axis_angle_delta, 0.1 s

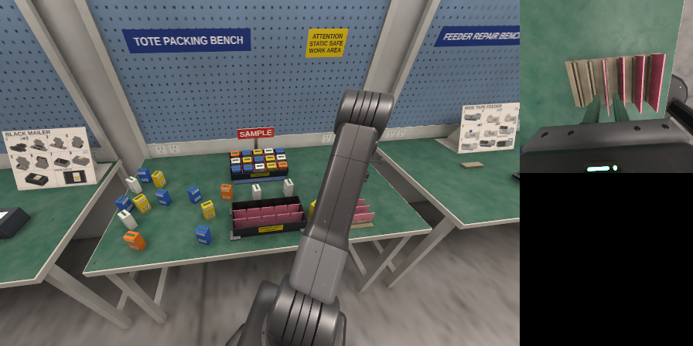R 666 -99 111, 0 0 -100, -87 -50 0, 22. Base. Camera -89 32 727, 72 29 -63, 38 -93 0

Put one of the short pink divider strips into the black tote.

position: 0.0 -0.1 -3.7; rotation: -0.41 0.88 -0.23 0.1
base: 0.0 0.0 0.0
